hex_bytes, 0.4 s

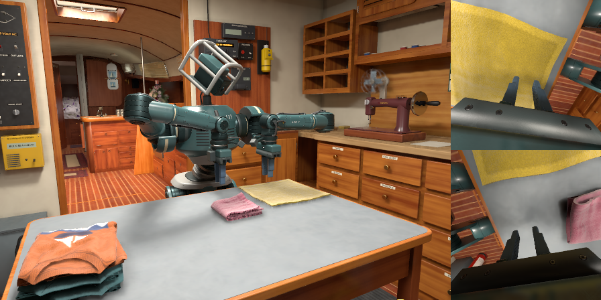R -25 299 1138, 0 100 -1, 44 -1 -90, 28. L 165 298 1228, -3 100 1, -45 -2 89, 29. Base. Camera 1165, 0 16 99, 100 2 0

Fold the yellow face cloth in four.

800800800800800800BF9800800800800800800BD9697B1D800
